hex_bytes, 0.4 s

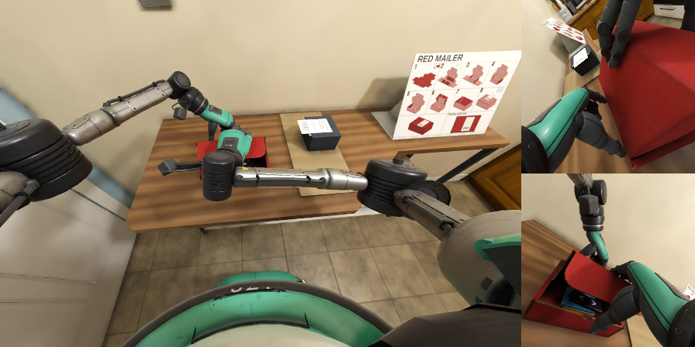R -75 373 334, 2 92 39, 4 -39 92, 96, tips 15 -11 123, 21 105 125, 4 106 126, -12 107 122, -28 104 102. L -120 441 456, 1 100 -8, -99 1 -11, 65, tips 15 7 124, 16 -101 125, 6 -44 74, -10 -40 66, -21 -39 60. Base. Head -6 49. Camera 1327, 1 81 58, 100 -1 0

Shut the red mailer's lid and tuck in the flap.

87F90150A6CC8A66C30007FF7ED7FE80080080080080080080080080080080080080080080080080080052F800800800800800800800800800800800800800800800800800800800800
